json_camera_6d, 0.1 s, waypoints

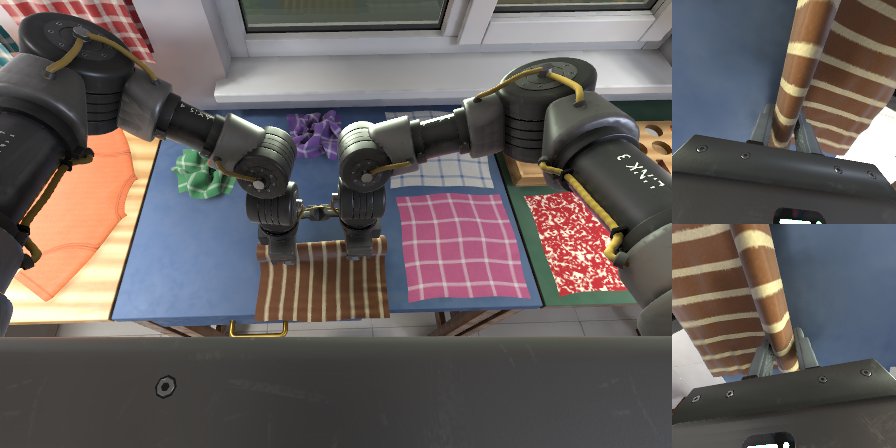R 40 53 726, -1 47 88, -7 -88 47, 27. L -102 62 721, 0 47 88, 7 88 -47, 28. Base. Head 0 62. Camera 1473, 0 -47 -88
{"right": {"position": [0.040, 0.053, 0.726], "rotation": [-0.998, 0.059, -0.038, -0.070, -0.883, 0.465], "gripper": 0.027}, "left": {"position": [-0.102, 0.062, 0.721], "rotation": [0.997, -0.062, 0.035, 0.071, 0.882, -0.466], "gripper": 0.028}, "base": [0.000, 0.000, 0.000], "head": [-0.001, 1.081]}

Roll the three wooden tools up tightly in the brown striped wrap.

{"right": {"position": [0.039, 0.047, 0.718], "rotation": [-0.997, 0.064, -0.033, -0.072, -0.884, 0.463], "gripper": 0.024}, "left": {"position": [-0.102, 0.056, 0.714], "rotation": [0.997, -0.065, 0.030, 0.072, 0.881, -0.468], "gripper": 0.024}, "base": [0.001, 0.000, 0.000], "head": [-0.004, 1.082]}
